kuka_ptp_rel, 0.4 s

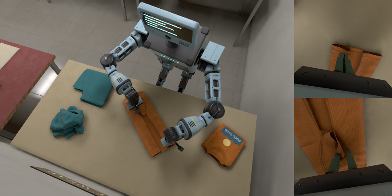R joints 113 23 -90 93 -94 87 11, 509 -70 31, -5 3 -100, 85 -52 -6, 22. L joints 107 33 -71 71 76 -101 -85, 616 260 64, -5 2 -100, 86 -51 -6, 4. Torso joints 365. Base. Camera 907 298 1239, -38 -25 -89, -51 86 -3

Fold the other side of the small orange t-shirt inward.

R: PTP_REL {A1 0.68, A2 0.22, A3 -1.34, A4 1.25, A5 -3.28, A6 -0.13, A7 1.11}
L: PTP_REL {A1 -2.63, A2 7.28, A3 -0.14, A4 10.42, A5 0.66, A6 4.87, A7 3.18}
L: GRIP(0.0)
